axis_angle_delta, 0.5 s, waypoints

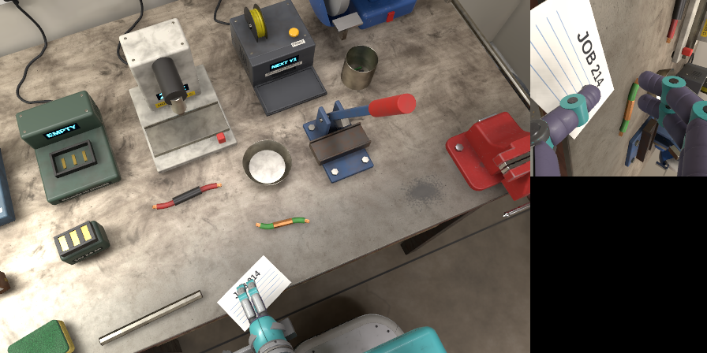R 358 231 51, 82 -2 -57, 56 13 82, 26, tips 0 -20 122, 10 20 123, -10 20 123. Camera 260 242 880, 34 -14 -93, -38 -92 0

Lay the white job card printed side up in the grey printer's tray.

position: -5.2 0.5 -3.5; rotation: -0.72 -0.68 -0.13 8.2; gripper: 2.4; thumb: 0.0 0.0 0.0; index: 0.0 -0.2 0.0; middle: 0.0 -0.2 0.0
